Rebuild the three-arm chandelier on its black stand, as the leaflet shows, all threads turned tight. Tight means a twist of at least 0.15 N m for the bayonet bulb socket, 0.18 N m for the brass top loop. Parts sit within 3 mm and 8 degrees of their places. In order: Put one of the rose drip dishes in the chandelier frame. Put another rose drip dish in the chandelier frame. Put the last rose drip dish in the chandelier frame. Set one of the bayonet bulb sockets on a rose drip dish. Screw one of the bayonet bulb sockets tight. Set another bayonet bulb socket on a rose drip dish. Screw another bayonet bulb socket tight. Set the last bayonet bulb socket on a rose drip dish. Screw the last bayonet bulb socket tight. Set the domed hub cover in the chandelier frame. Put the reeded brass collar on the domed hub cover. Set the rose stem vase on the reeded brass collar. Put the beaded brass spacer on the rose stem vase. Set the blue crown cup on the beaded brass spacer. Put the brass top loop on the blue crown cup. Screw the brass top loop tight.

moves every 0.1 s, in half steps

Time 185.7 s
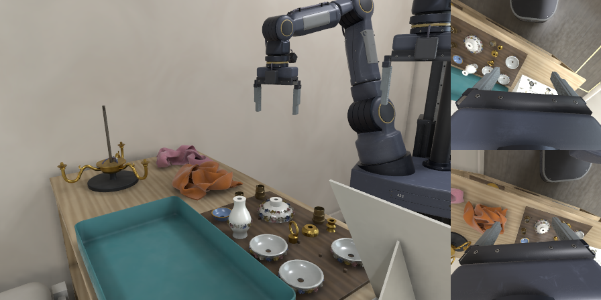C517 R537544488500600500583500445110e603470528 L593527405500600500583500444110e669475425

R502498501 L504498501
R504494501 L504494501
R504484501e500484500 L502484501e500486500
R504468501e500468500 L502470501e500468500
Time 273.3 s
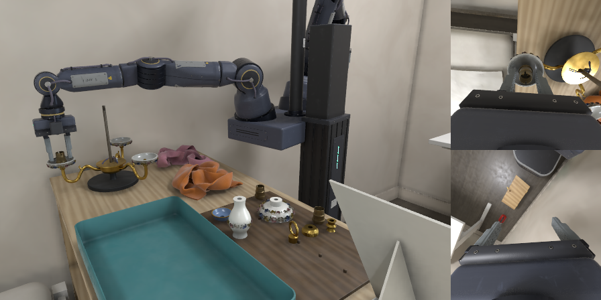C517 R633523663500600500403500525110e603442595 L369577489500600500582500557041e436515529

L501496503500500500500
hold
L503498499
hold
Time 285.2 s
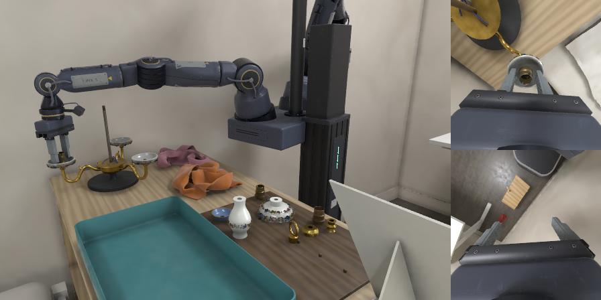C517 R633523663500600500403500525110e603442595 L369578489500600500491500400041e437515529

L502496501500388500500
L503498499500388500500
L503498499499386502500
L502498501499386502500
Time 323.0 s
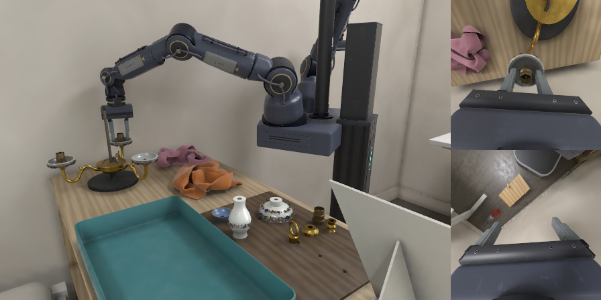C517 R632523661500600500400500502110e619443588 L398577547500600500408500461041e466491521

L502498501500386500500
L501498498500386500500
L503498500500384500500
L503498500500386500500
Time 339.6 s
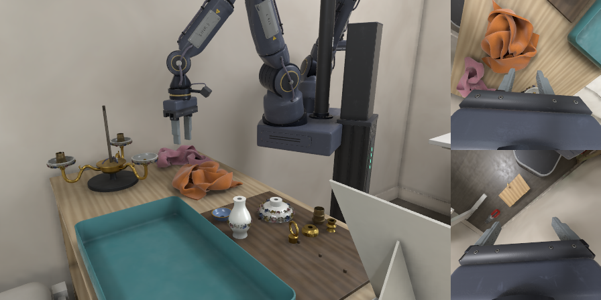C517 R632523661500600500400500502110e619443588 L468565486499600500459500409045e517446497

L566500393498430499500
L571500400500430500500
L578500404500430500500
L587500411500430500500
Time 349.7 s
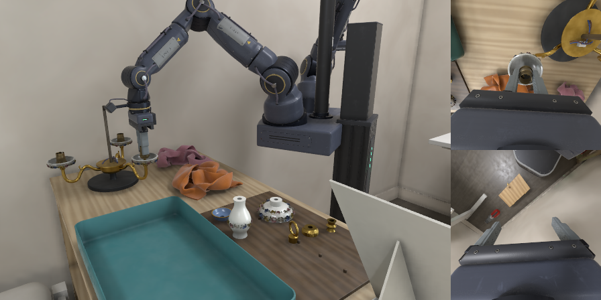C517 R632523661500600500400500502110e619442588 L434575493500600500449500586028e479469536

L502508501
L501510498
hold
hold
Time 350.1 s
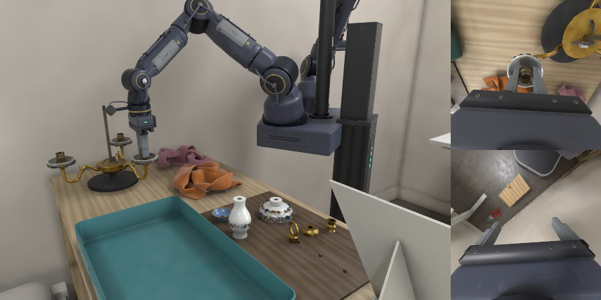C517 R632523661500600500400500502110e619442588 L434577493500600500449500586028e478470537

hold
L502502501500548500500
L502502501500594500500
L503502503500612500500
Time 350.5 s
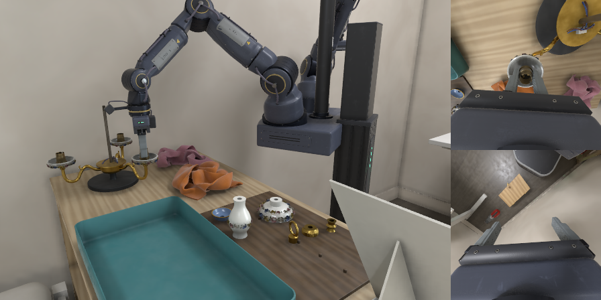C517 R632523661500600500400500502110e619442588 L434577493500600500479500598028e479468534

L504502501500614500500
L504502501500614500500
L504502501500614500500
L504502501498612499500
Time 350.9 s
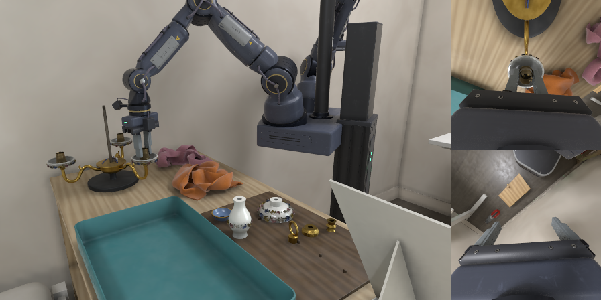C517 R632523661500600500400500502110e619442588 L434577494500600500559500581028e481465525

L504502501498614499500
L504502501500614500500
L506502500500614500500
L506502500501614498500
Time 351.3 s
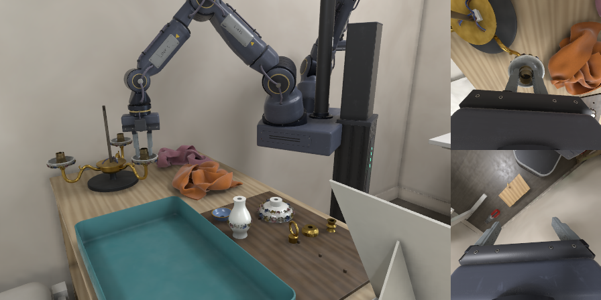C517 R632523661500600500400500502110e619442588 L434577494500600499599500510028e484463518

L506502500501614498500
L506502500500614500500
L504502498498612499500
L504502498498614499500
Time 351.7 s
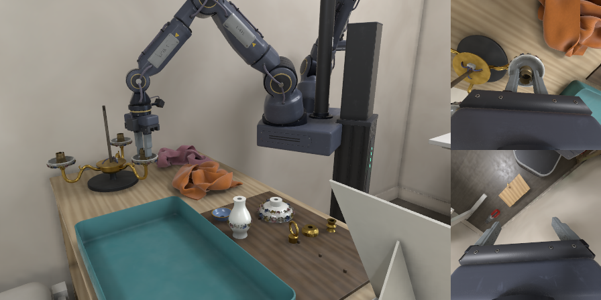C517 R632523661500600500400500502110e619442588 L434577494500600499574500433028e486462511

L504502498501614498500
L504502498500614497500
L504502498498612499500
L503502497500612500500
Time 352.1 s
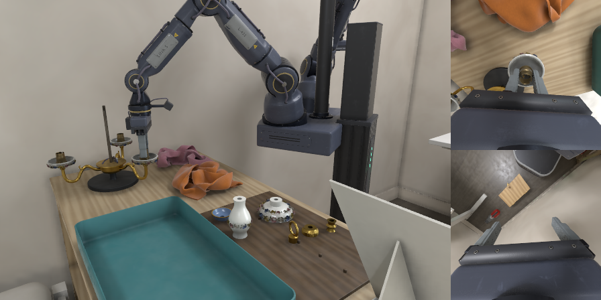C517 R632523661500600500400500502110e619442588 L434577494500600500500500400028e488462504

L503502497498614499500
L503502497498614499500
L501502498500612500500
L501502498500614500500
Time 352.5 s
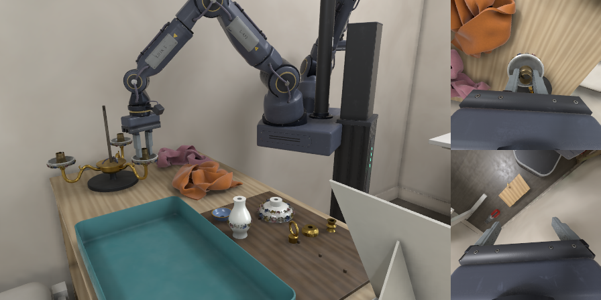C517 R632523661500600500400500502110e619442588 L434577493500600500426500433028e490463498

L501502498498614499500
L501502498500616500500
L501502498500614500500
L502502501500612500500
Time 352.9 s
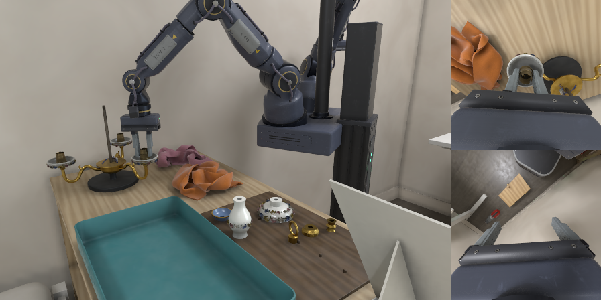C517 R632523661500600500400500502110e619442588 L434577493500600500401500511028e491465493

L502502501500614500500
L502502501500614500500
L502502501500612500500
L502502501500614500500
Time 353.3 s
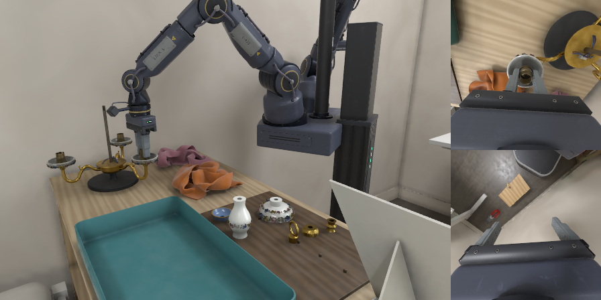C517 R632523661500600500400500502110e619442588 L434577493500600500441500581028e492467488

L502502501500606500500
L503502500500568500500
hold
hold
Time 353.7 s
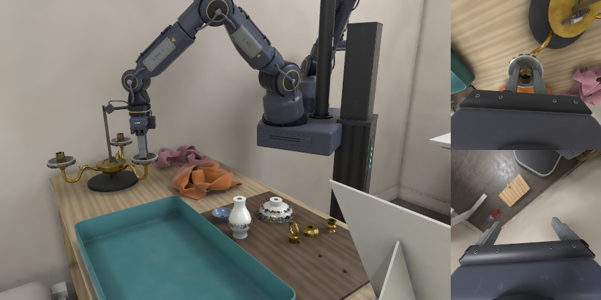C517 R632523661500600500400500502110e619442588 L434577493500600500488500599028e493468485

hold
L503500500500500500513
hold
hold
hold
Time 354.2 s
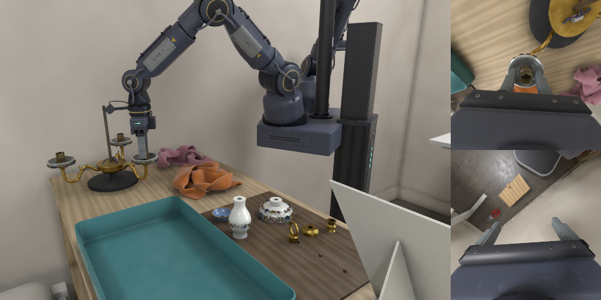C517 R632523661500600500400500502110e619442588 L434577493500600500488500599041e493468485

hold
hold
L502498501500476500500
L503498503500430500500
L503498503500396500500
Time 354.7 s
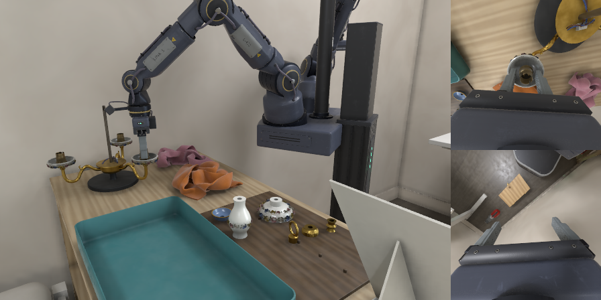C517 R632523661500600500400500502110e619442588 L434577493500600500465500594041e493468486

L503498500500386500500
L501498498500384500500
L500498500499388502500
L500498500499386502500
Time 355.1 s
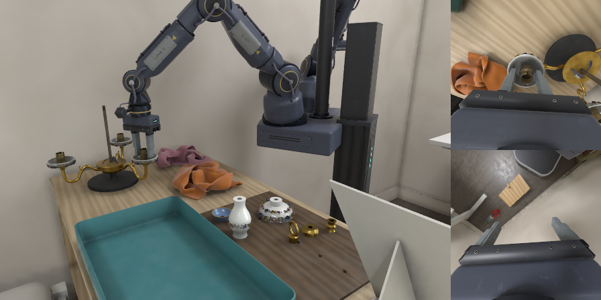C517 R632523661500600500400500502110e619442588 L434577493500600500407500536041e492465491

L502498501500384500500
L502498501500388500500
L502498501500386500500
L502498501500386500500
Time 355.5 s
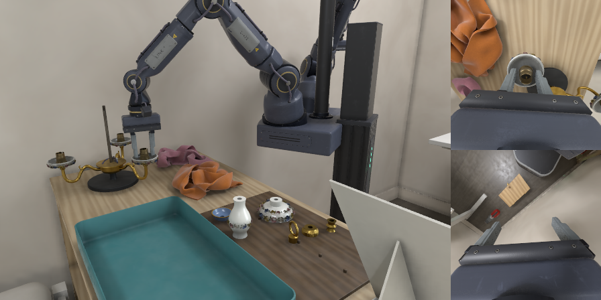C517 R632523661500600500400500502110e619442588 L434577493500600500412500452041e490463497

L502498501500386500500
L503498500500386500500
L503500500500388500500
L502500501500386500500
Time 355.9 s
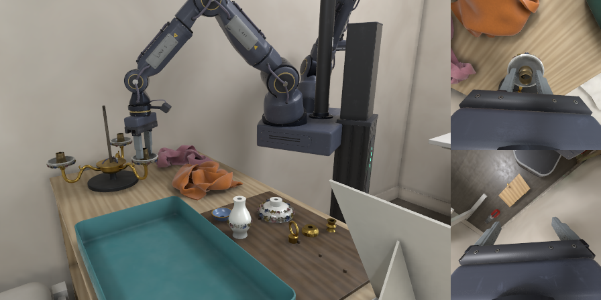C517 R632523661500600500400500502110e619442588 L434577493500600500479500402041e488462503

L500498500500386500500
L500498500500386500500
L502498501500388500500
L502498501500386500500
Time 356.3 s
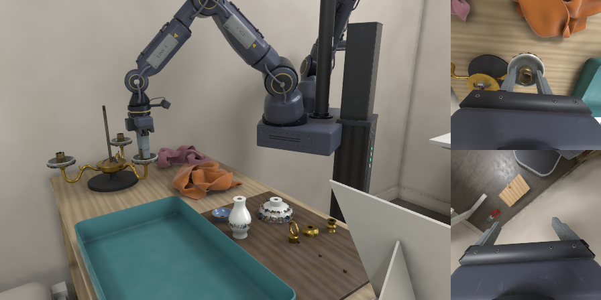C517 R632523661500600500400500502110e619442588 L434577493500600500559500419041e486462510

L503498500499384502500
L503500500499384502500e494502526
L502500501500386500500
L500498500500384500500
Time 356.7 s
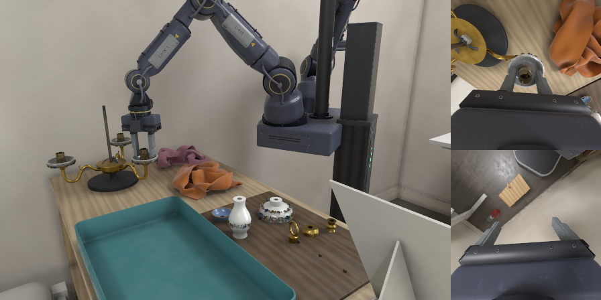C517 R632523661500600500400500502110e619443588 L434577493500600500600500493041e484463516

L500498500500388500500
L503498500499386502500
L503498500499384502500
L503500500500384500500
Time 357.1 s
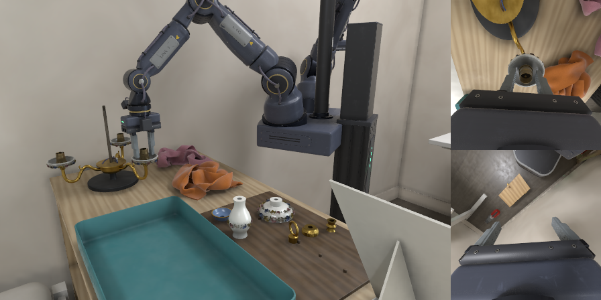C517 R632523661500600500400500502110e619443588 L434577493500600499570500571041e482464524

L502500501502388501500
L502498501499388502500
L503498500499386502500
L502498501500410500500
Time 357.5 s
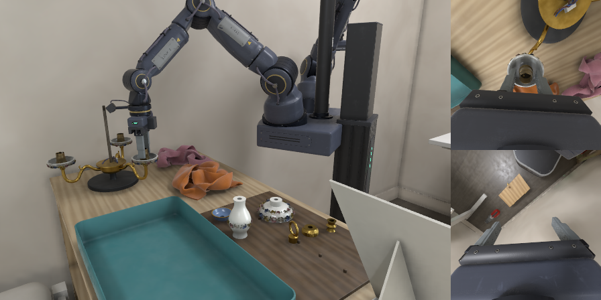C517 R632523661500600500400500502110e619443588 L434577493500600500494500600041e480467532

L500500500500454500500
hold
hold
L503498500
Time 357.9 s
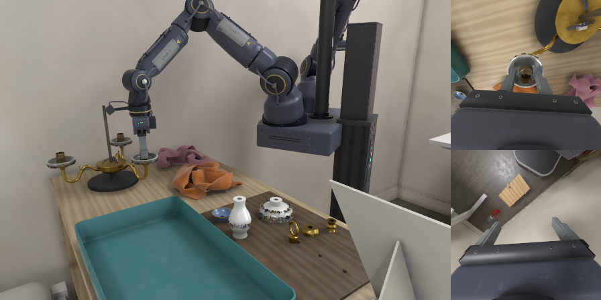C517 R632523661500600500400500502110e619443588 L434577493500600500474500597041e479469534

L503498500500502500460
hold
hold
hold
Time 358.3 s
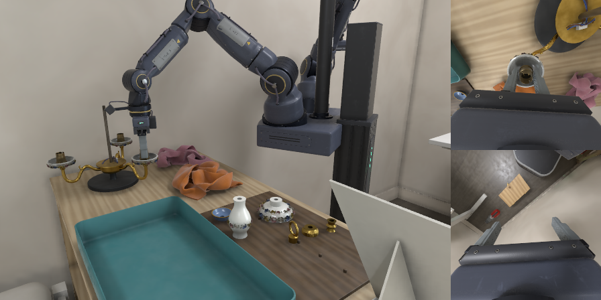C517 R632523661500600500400500502110e619443588 L434577494500600500475500597029e479468534

hold
hold
L501498498500524500500
L503498500500570500500
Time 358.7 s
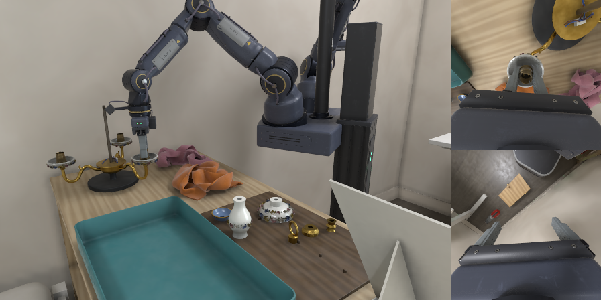C517 R632523661500600500400500502110e619443588 L434577494500600500488500599028e479468533

L503498500500604500500
L503498500500614500500
L503498500500616500500
L503498500500616500500
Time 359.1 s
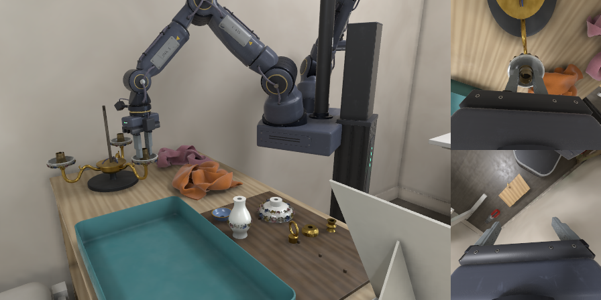C517 R632523661500600500400500502110e619443588 L434577493500600499566501575028e481465526

L503498500500616500500
L503498500501614498500
L503498500501614498500
L503498500500614500500
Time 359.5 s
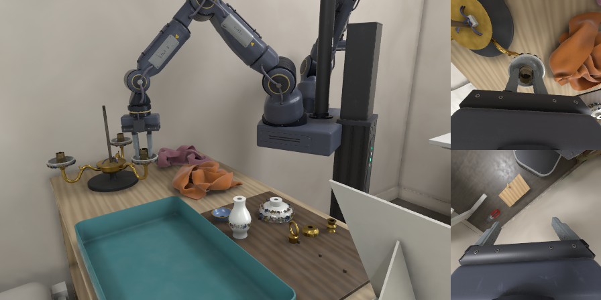C517 R632523661500600500400500502110e619443588 L434577493500600500600500499028e484463517

L503498500500616500500
L504498501500616500500
L504498501500616500500
L504498501500614497500
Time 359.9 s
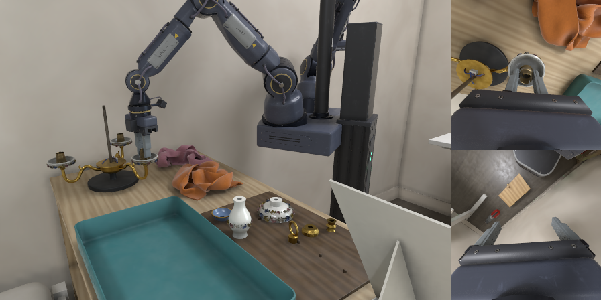C517 R632523661500600500400500502110e619443588 L434577493499600500565500424028e486462510

L504498501500616497500
L504498501498614499500
L504498501500612500500
L504498501501614498500
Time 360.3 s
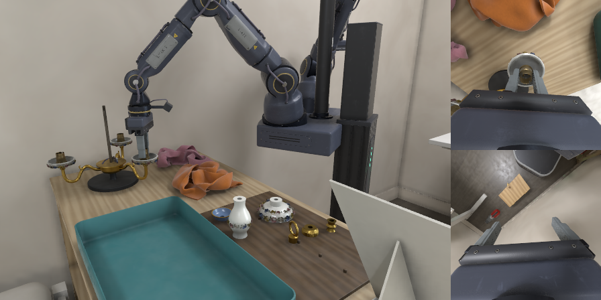C517 R632523661500600500400500502110e619443588 L434577494499600500484500401028e488462504

L504498498500616497500
L504498498498614499500
L504498498500614500500
L504498498500616500500
